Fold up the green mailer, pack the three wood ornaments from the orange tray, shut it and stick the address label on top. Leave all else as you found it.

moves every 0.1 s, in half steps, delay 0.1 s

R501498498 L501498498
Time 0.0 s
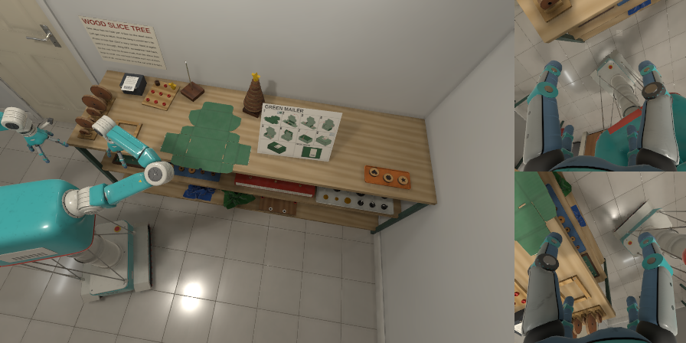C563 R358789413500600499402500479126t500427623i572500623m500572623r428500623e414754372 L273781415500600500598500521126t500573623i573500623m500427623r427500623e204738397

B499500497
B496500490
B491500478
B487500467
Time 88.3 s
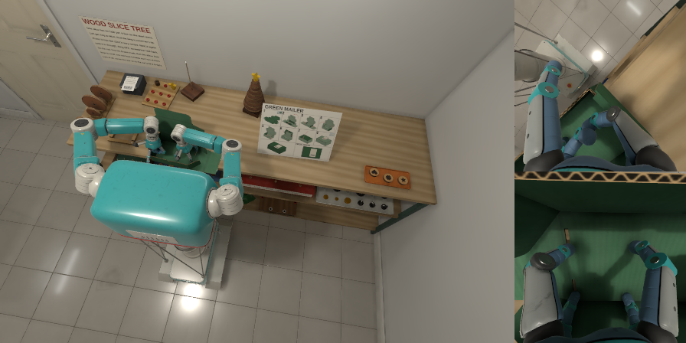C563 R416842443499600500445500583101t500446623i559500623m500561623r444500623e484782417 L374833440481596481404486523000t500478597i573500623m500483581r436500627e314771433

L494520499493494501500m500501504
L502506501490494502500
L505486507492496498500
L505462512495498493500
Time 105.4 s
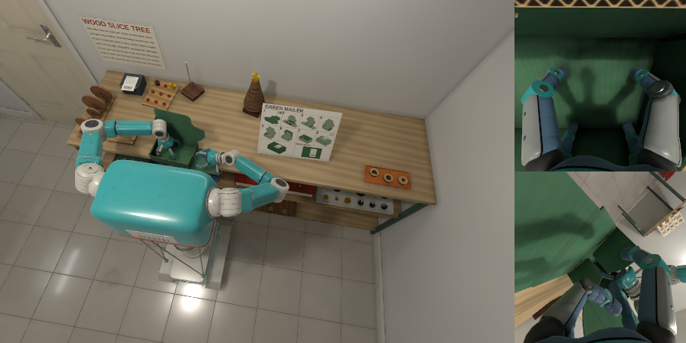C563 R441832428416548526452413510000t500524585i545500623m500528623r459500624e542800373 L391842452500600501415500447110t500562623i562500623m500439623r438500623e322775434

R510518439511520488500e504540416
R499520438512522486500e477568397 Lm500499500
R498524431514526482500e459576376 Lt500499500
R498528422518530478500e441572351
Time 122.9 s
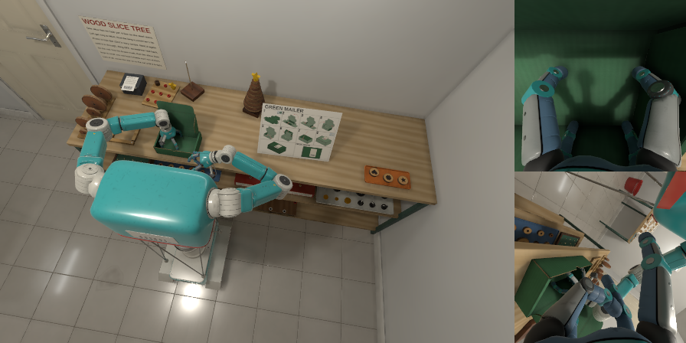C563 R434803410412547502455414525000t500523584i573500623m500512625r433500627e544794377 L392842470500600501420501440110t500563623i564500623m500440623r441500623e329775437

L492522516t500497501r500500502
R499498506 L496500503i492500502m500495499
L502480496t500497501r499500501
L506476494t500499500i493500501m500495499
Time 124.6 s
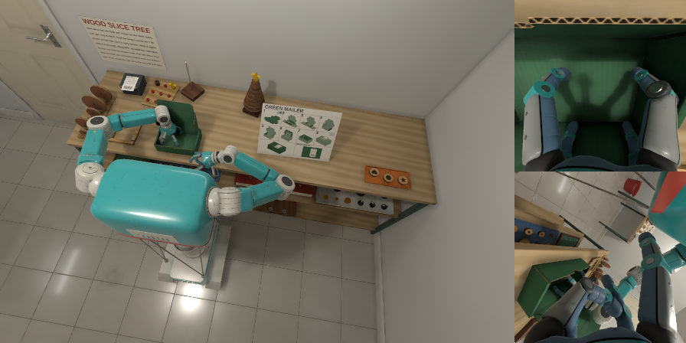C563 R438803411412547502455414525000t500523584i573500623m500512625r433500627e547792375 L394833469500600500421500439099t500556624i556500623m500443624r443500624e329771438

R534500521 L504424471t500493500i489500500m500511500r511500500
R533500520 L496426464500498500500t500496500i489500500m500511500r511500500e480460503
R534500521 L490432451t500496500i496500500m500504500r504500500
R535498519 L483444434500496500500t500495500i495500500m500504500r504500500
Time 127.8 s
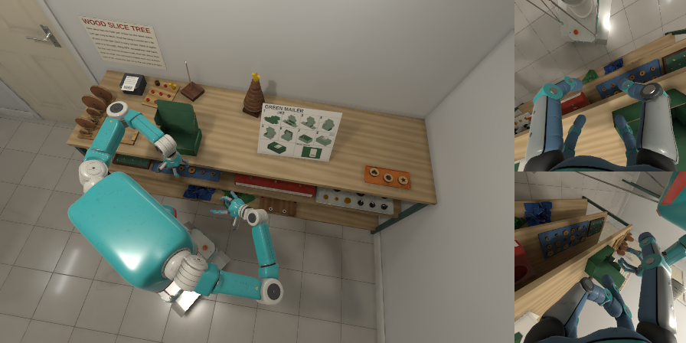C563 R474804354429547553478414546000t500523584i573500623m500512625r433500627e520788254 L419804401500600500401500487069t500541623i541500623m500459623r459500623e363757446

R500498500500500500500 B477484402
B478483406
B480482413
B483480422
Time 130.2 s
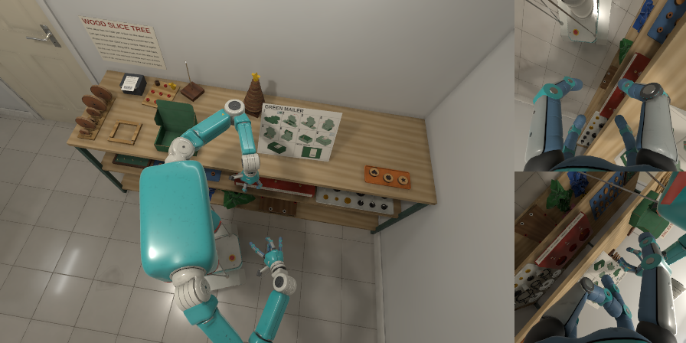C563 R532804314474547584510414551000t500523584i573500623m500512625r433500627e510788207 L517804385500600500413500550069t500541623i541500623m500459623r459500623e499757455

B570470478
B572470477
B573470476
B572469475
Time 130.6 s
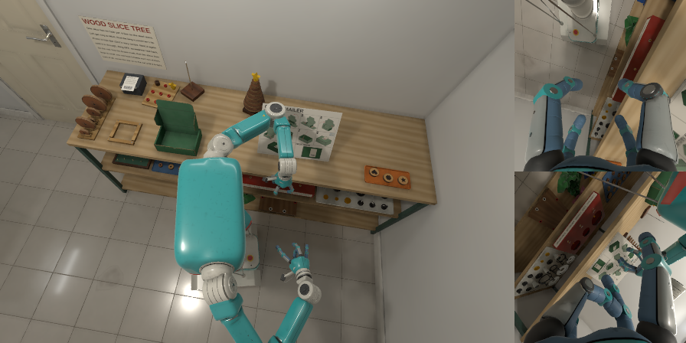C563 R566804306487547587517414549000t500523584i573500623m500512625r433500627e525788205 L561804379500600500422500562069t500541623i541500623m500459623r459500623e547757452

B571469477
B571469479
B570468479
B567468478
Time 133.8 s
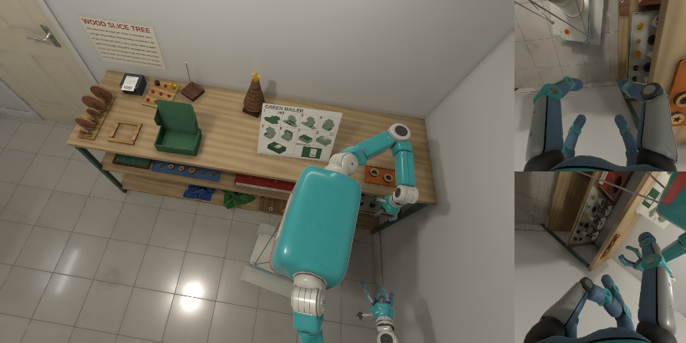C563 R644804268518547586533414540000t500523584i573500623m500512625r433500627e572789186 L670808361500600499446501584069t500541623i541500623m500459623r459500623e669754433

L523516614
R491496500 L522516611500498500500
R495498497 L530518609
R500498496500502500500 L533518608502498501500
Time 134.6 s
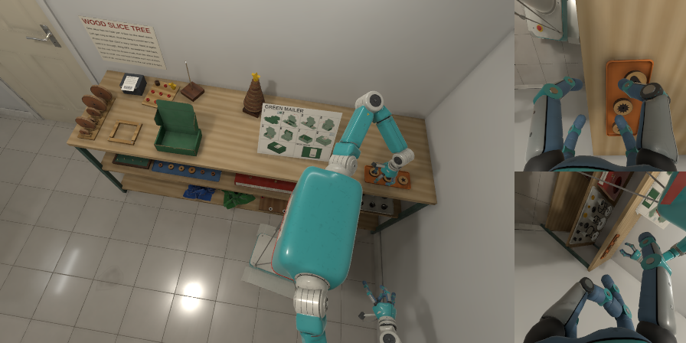C563 R644804268518547586533414540000t500523584i573500623m500512625r433500627e573788185 L683819412500600499442500582069t500541623i541500623m500459623r459500623e637733456

L520538574501498498500
L514544559
L512546550
L506530531
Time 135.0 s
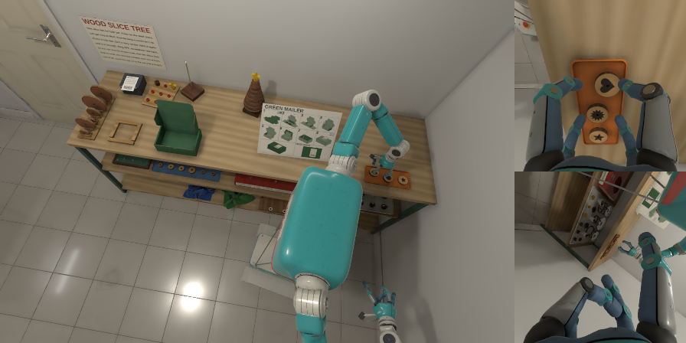C563 R644804268518547586533414540000t500523584i573500623m500512625r433500627e573788185 L686828424500600500442500581069t500541623i541500623m500459623r459500623e635734457

hold
hold
hold
L500498500
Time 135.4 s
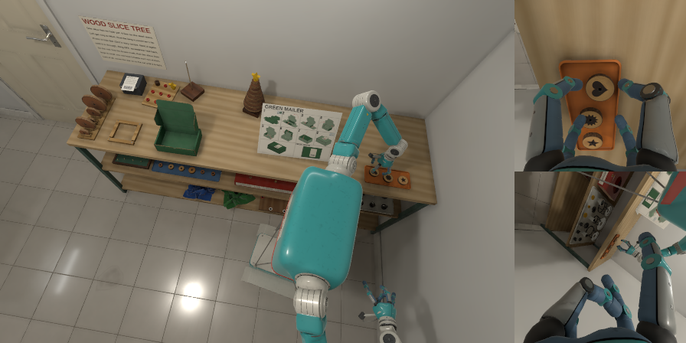C563 R644804268518547586533414540000t500523584i573500623m500512625r433500627e573788185 L687829425500600500442500581069t500541623i541500623m500459623r459500623e636735457

hold
L501498498
hold
hold
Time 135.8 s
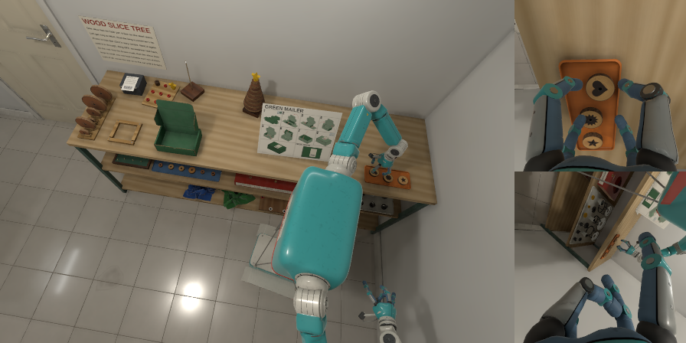C563 R644804268518547586533414540000t500523584i573500623m500512625r433500627e573788185 L687829425500600500442500581069t500541623i541500623m500459623r459500623e636735457

hold
L501518494
L501538489
L500544491
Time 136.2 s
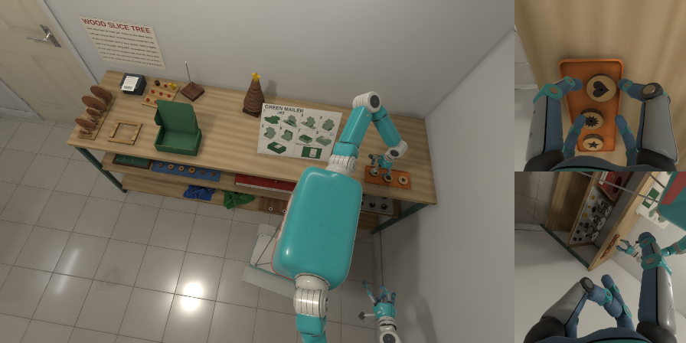C563 R644804268518547586533414540000t500523584i573500623m500512625r433500627e573788185 L687833424500600500442500581069t500541623i541500623m500459623r459500623e638738457

L500538496
L498532499500500500500
L499528502
L500518500
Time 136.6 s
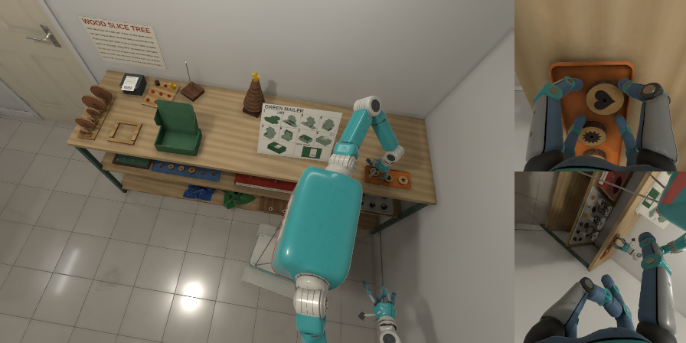C563 R644804268518547586533414540000t500523584i573500623m500512625r433500627e573788185 L687841423500600500442500581069t500541623i541500623m500459623r459500623e640744457

hold
hold
hold
L500500500t500495500i495500500m500505500r505500501
L499498502
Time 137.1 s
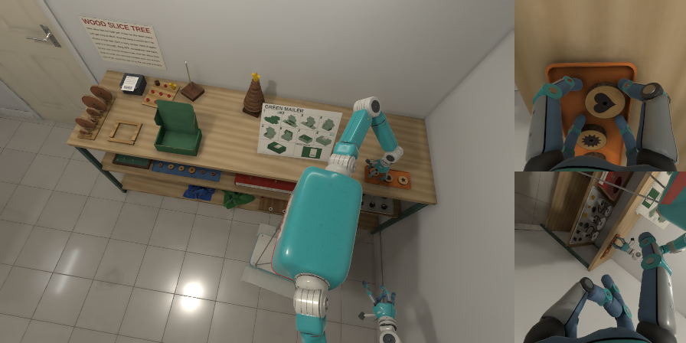C563 R644804268518547586533414540000t500523584i573500623m500512625r433500627e573789185 L687841423500600500442500581069t500541623i541500623m500459623r459500623e640744457

Lt500495500i495500500m500505500r505500500
L496498498t500495500i495500500m500505500r505500500
L496498498t500494500i495500500m500505500r505500500
Lt500494500i495500500m500505500r505500500
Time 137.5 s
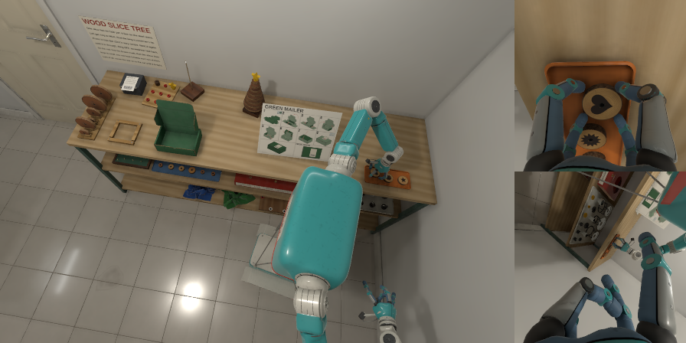C563 R644804268518547586533414540000t500523584i573500623m500512625r433500627e573789185 L687841423500600500442500581057t500535623i535500623m500465623r462500623e640744457

Lt500494500i495500500m500505500r505500500
Lt500500499i495500500m500500499r506500500
Li498500500r506500500
Lt500495499i496500499m500506499r505500499
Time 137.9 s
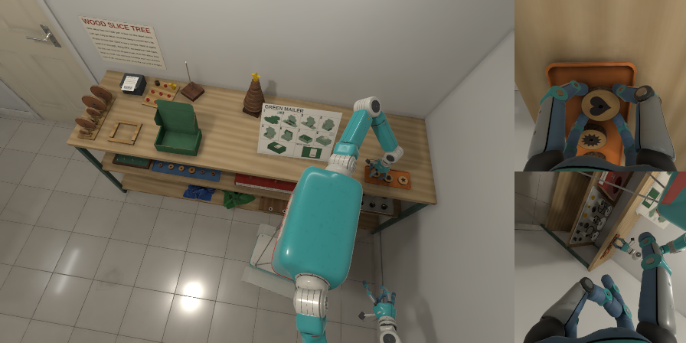C563 R644804268518547586533414540000t500523584i573500623m500512625r433500627e573788185 L687841423500600500442500581054t500532623i531500624m500466623r465500624e640744457

Lt500488497i488500496m500514497r512500496
Lt500484495i480500492m500521493r521500493
L499494502t500484495i479500492m500522493r522500493
L500478500r521500493
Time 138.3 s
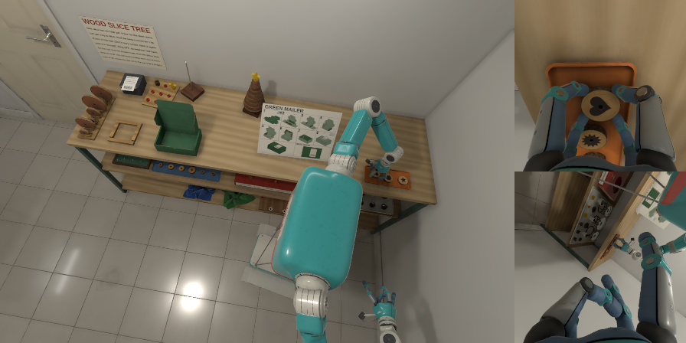C563 R644804268518547586533414540000t500523584i573500623m500512625r433500627e573788185 L687841423500600500442500581050t500530623i530500623m500467623r466500623e640744457

L503464499m500522493
L517468493
L534478487
L551490480e532524487
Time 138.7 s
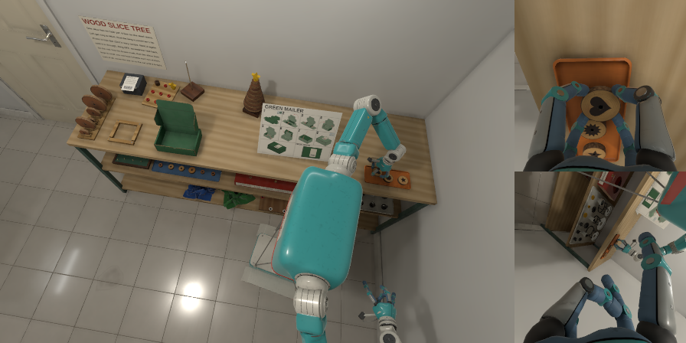C563 R644804268518547586533414540000t500523584i573500623m500512625r433500627e573788185 L690836422500600500442500581050t500530623i530500623m500467623r467500623e641743456

L560496477e542532481
L560498477
L553502481
L534512487
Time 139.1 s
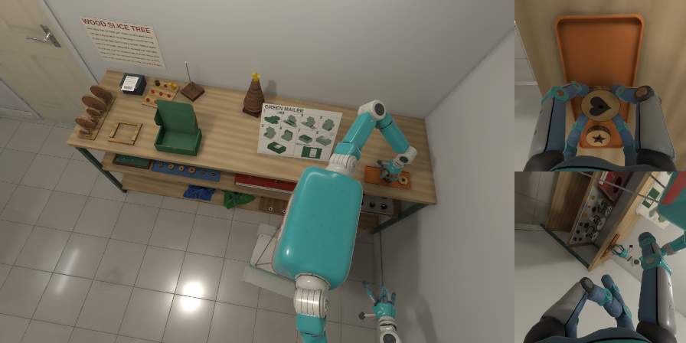C563 R644804268518547586533414540000t500523584i573500623m500512625r433500627e572788185 L702835417500600500442500581050t500530623i530500623m500467623r467500623e649750452

L515518492
L503512499
hold
hold
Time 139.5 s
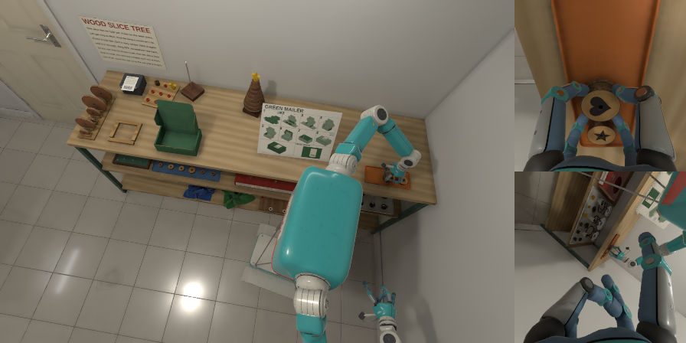C563 R644804268518547586533414540000t500523584i573500623m500512625r433500627e572788185 L706838416500600500442500581050t500530623i530500623m500467623r467500623e651752451

hold
hold
hold
hold
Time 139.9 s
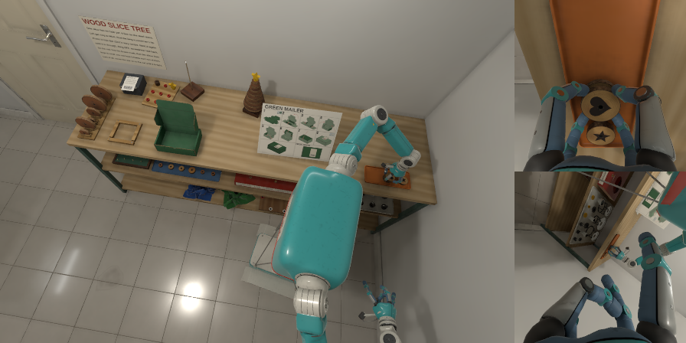C563 R644804268518547586533414540000t500523584i573500623m500512625r433500627e572788185 L706838416500600500442500581050t500530623i530500623m500467623r467500623e651752451

hold
hold
L497500501t500492497i490500497m500511497r510500497
Lt500499500i499500500m500501500r501500500
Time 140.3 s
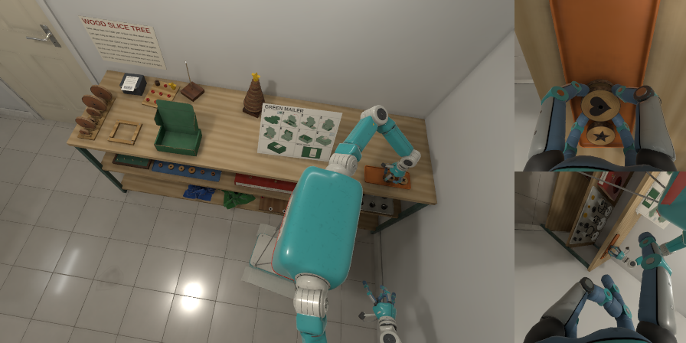C563 R644804268518547586533414540000t500523584i573500623m500512625r433500627e573788185 L706838416500600500442500581050t500530623i530500623m500467623r467500623e651752451

Lt500502500i501500500m500499500r499500500
L499502502t500503500i503500500m500498500r498500500
L500504500t500503500i503500500m500497500r497500500
L500506500t500508500i509500500m500492500r492500500
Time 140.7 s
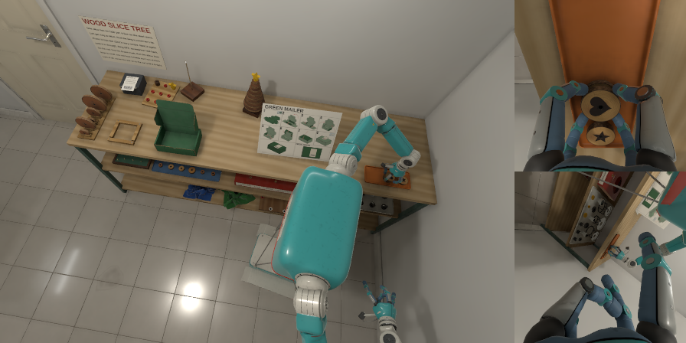C563 R644804268518547586533414540000t500523584i573500623m500512625r433500627e572788185 L706839416500600500442500581056t500534623i533500623m500464623r464500623e651753451

L498510499t500508500i509500500m500493500r493500500
L498512499i508500500m500496500r497500500
L500506500i503500500
hold
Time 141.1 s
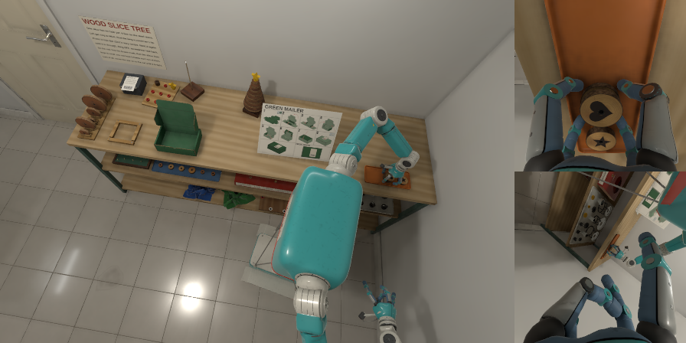C563 R644804268518547586533414540000t500523584i573500623m500512625r433500627e572788185 L706841416500600500442500581069t500541623i541500623m500459623r458500623e651754451

hold
L499500502t500495500i495500500m500505500r505500500
hold
Lt500495500i495500500m500505500r505500500
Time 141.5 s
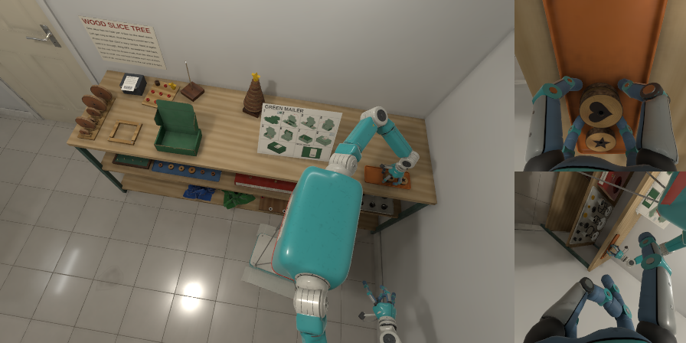C563 R644804268518547586533414540000t500523584i573500623m500512625r433500627e572788185 L706841416500600500442500581063t500538623i539500623m500461623r460500623e651754451

L498500499t500495500i495500500m500505500r505500500
Lt500495500i495500500m500505500r505500500
Lt500495500i495500500m500505500r505500500
Lt500494500i495500500m500505500r505500500
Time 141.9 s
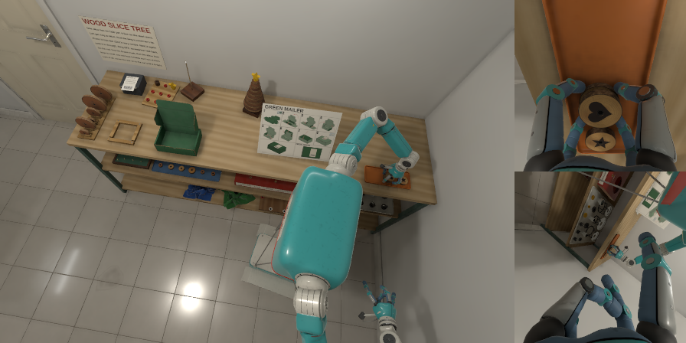C563 R644804268518547586533414540000t500523584i573500623m500512625r433500627e572788185 L706841416500600500442500581054t500533623i536500623m500466623r462500623e651754451

Lt500499500i495500500m500501500r505500500
Li499500500r505500500
Lr505500500
Lr505500500
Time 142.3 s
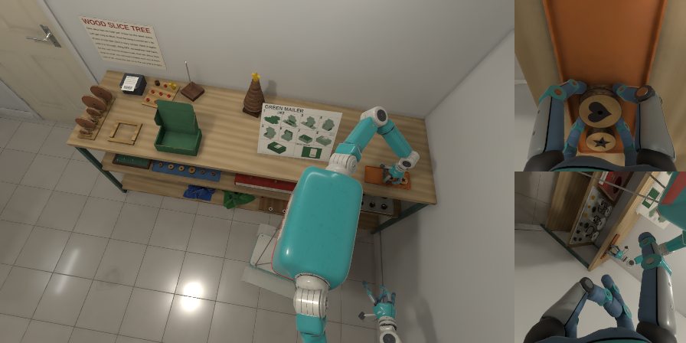C563 R644804268518547586533414540000t500523584i573500623m500512625r433500627e572788185 L706841416500600500442500581053t500533624i535500624m500466623r467500623e652754451

Lr505500500
L497502501r506500500
hold
Lt500496499i496500499m500504499r504500499
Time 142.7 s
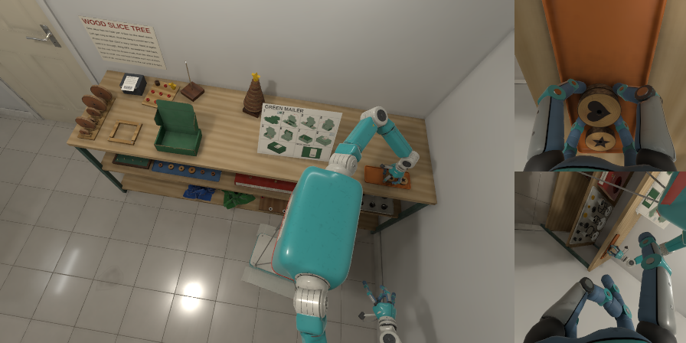C563 R644804268518547586533414540000t500523584i573500623m500512625r433500627e572788185 L706841416501600500442500581053t500533624i535500624m500466623r468500624e651754451

Lt500491497i487500497m500512497r512500496
Lt500486495i480500494m500520494r520500493
Lt500485495i478500493m500522493r522500492
Li479500493m500521492
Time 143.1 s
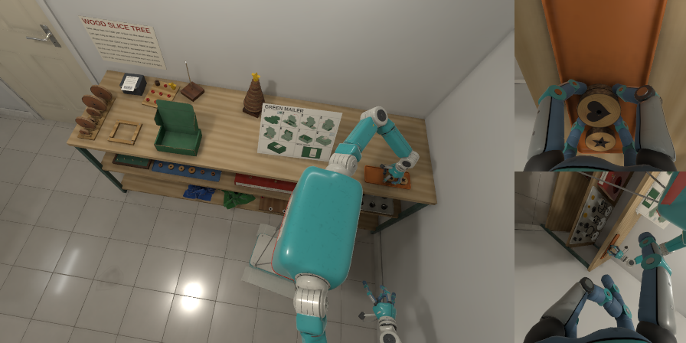C563 R644804268518547586533414540000t500523584i573500623m500512625r433500627e572788185 L706841416500600500442500581050t500531623i533500623m500468623r470500623e651754451

hold
hold
L498482499
L503464499
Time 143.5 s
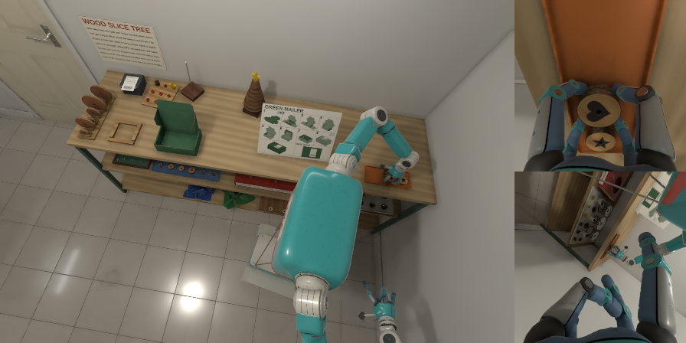C563 R644804268518547586533414540000t500523584i573500623m500512625r433500627e572788185 L706840416500600500442500581049t500531623i533500623m500468623r470500623e651754451

L522464496
L541478495
L559490491
L568496491
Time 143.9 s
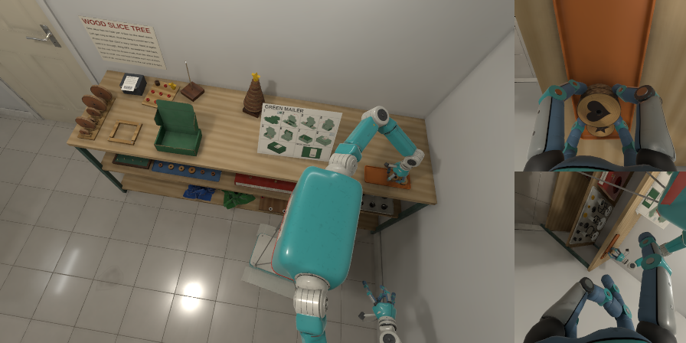C563 R644804268518547586533414540000t500523584i573500623m500512625r433500627e572788185 L714836415500600500442500581049t500531623i533500623m500468623r470500623e655755448

L566498490
L559500491
L540510494
L519520499
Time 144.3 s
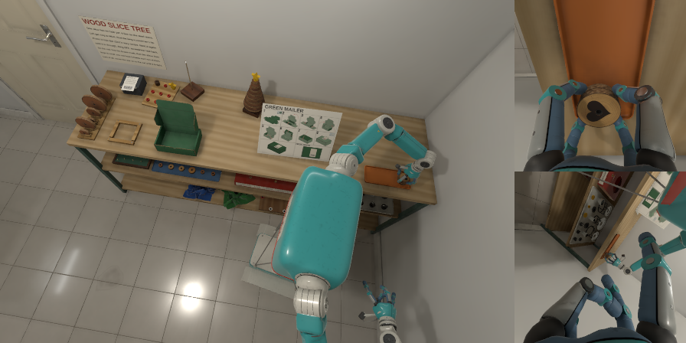C563 R644804268518547586533414540000t500523584i573500623m500512625r433500627e572788185 L726836413500600500442500581049t500531623i533500623m500468623r470500623e663761440

L504514500
hold
hold
hold
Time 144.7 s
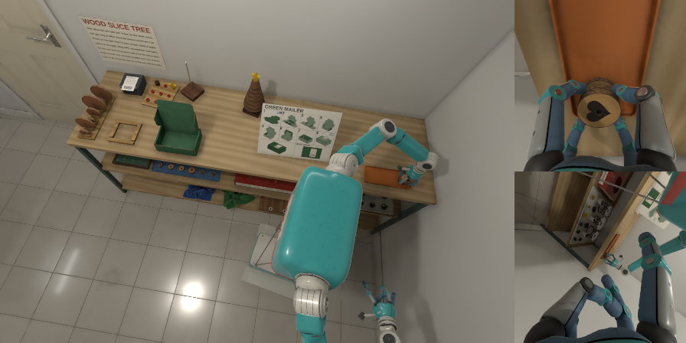C563 R644804268518547586533414540000t500523584i573500623m500512625r433500627e572788185 L727838413500600500442500581049t500531623i533500623m500468623r470500623e664762439

L499502502t500493498i489500497m500511497r511500497
L499504502t500499500i499500500m500501500r501500500
Lt500502500i501500500m500499500r499500500
Lt500503500i502500500m500498500r497500500
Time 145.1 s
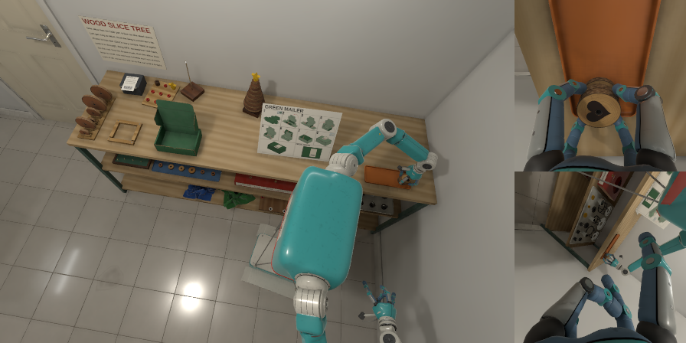C563 R644804268518547586533414540000t500523584i573500623m500512625r433500627e572788185 L727839413500600500442500581052t500532623i535500623m500467623r469500623e664763439

L499506502t500503500i503500500m500497500r496500500
L497508501t500508500i508500500m500492500r490500500
L497512501t500510500i509500500m500493500
L497514501t500508500
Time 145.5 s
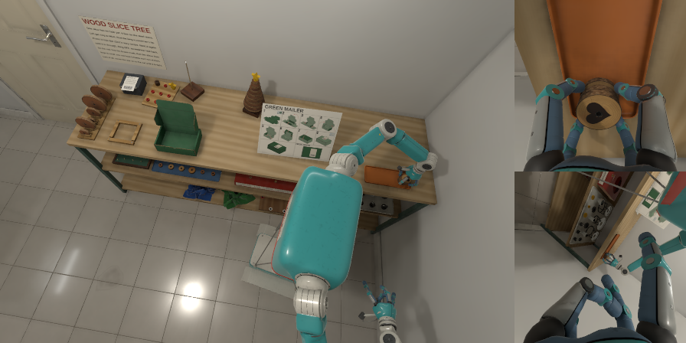C563 R644804268518547586533414540000t500523584i573500623m500512625r433500627e572788185 L727840413500600500442500581063t500538623i540500623m500462623r463500623e664764439

L499508502t500502500i501500500
Li498500500r496500500
Lr495500500
Lt500499500i497500500m500498500
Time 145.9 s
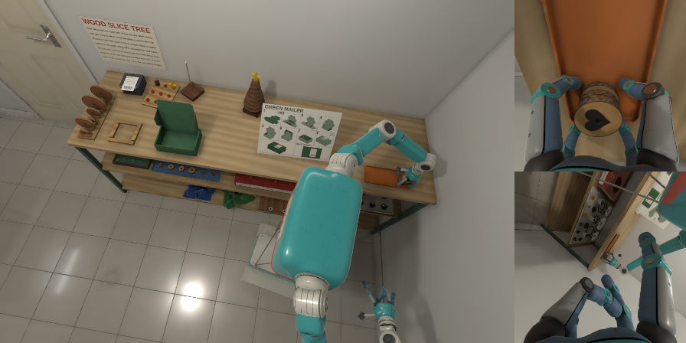C563 R644804268518547586533414540000t500523584i573500623m500512625r433500627e572788185 L727841413500600500442500581069t500542623i544500623m500460623r461500623e664764439

L500502500t500496500i495500500m500503500r502500501
L500500500t500495500m500505500r504500501
Lt500495500i495500500
L498500499t500495500i495500500m500505500r505500500
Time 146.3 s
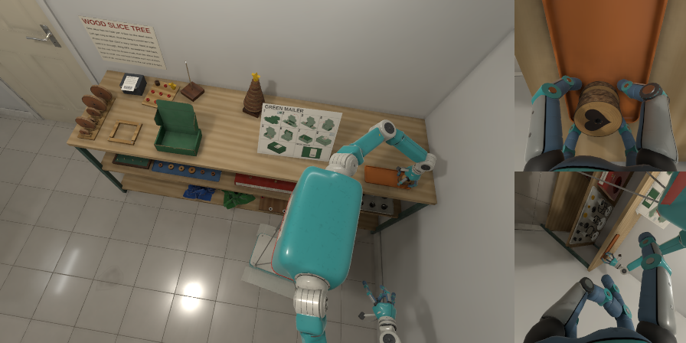C563 R644804268518547586533414540000t500523584i573500623m500512625r433500627e572788185 L728841413500600500442500581061t500538623i540500623m500463623r463500623e664764439

Lt500495500i495500500m500505500r505500500
Lt500495500i495500500m500505500r505500500
Lt500501500i499500500m500505500r505500500
Lt500501500i501500500m500505500r505500500
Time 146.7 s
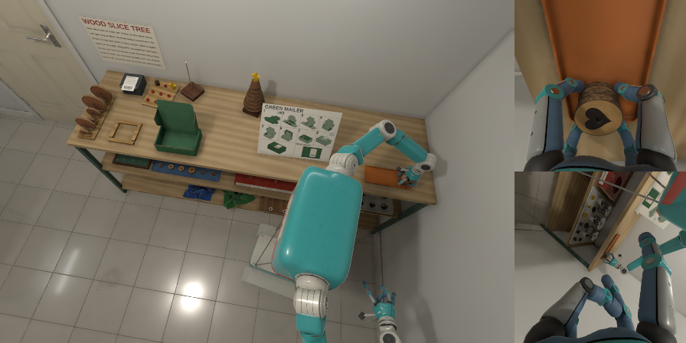C563 R644804268518547586533414540000t500523584i573500623m500512625r433500627e572788185 L728841413500600500442500581053t500534623i538500623m500468623r465500623e664764439

Lm500499500r506500500
hold
Lr506500500
Lr507500499
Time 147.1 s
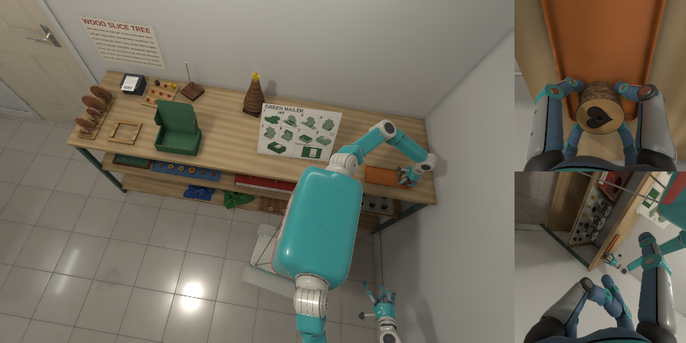C563 R644804268518547586533414540000t500523584i573500623m500512625r433500627e572788185 L728841413501600500442500581055t500535623i539500623m500468623r466500624e664764439

hold
Lr507500499
L496500500r506500500
Lr506500500
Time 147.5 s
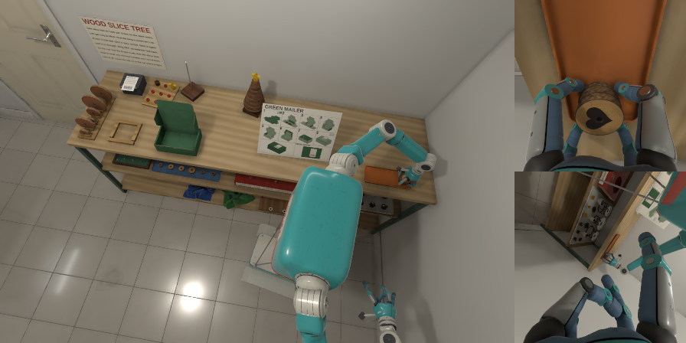C563 R644804268518547586533414540000t500523584i573500623m500512625r433500627e572788185 L728841413501600500442500581055t500535623i538500623m500467623r470500623e664764439

Lr506500500
Lr507500499
Lr508500499
Lt500497499i496500499m500503499r506500498
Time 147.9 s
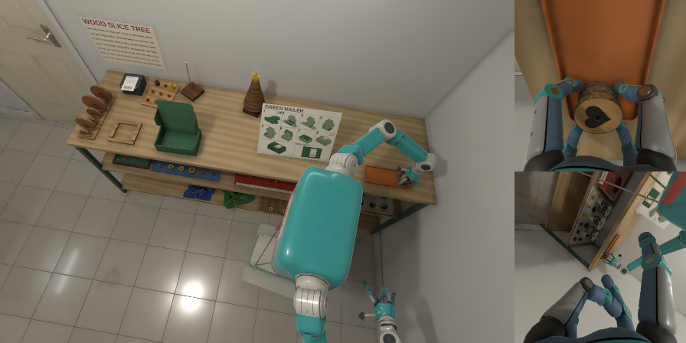C563 R644804268518547586533414540000t500523584i573500623m500512625r433500627e572788185 L728841413501600500442500581055t500535623i539500623m500467623r472500624e664764439

Lt500491498i488500498m500511497r513500495
Lt500487496i480500495m500518494r520500491
Lt500486496i478500494m500519494r522500491
Li478500494r521500491
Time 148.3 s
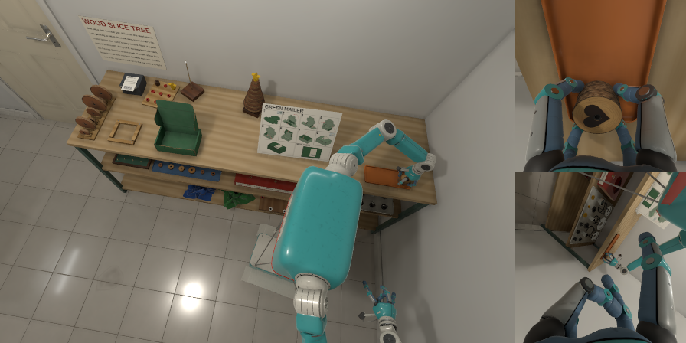C563 R644804268518547586533414540000t500523584i573500623m500512625r433500627e572788185 L727841413500600500442500581049t500532623i538500623m500470622r474500623e664764439

Lm500518494
hold
hold
hold
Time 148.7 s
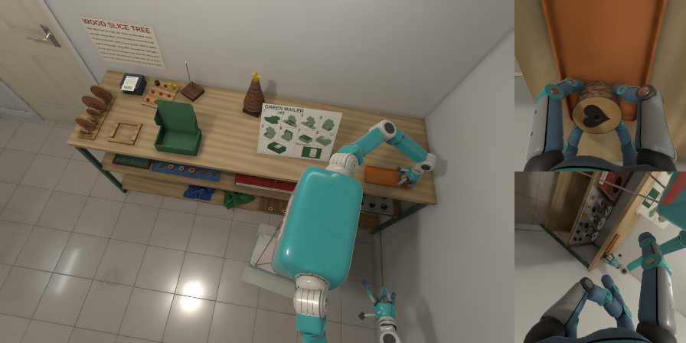C563 R644804268518547586533414540000t500523584i573500623m500512625r433500627e572788185 L727841413500600500442500581048t500532623i538500623m500470622r474500623e664764439

hold
hold
L498480499e501484503
L496460498
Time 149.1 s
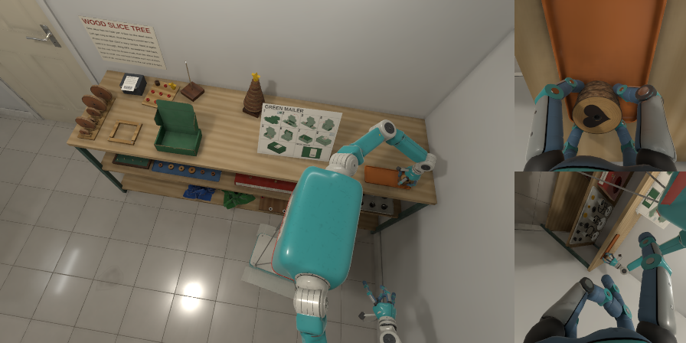C563 R644804268518547586533414540000t500523584i573500623m500512625r433500627e572789185 L727840413500600500442500582048t500532623i538500623m500470622r475500623e664763439

L489446487
L477444474
L468440463
L460442452
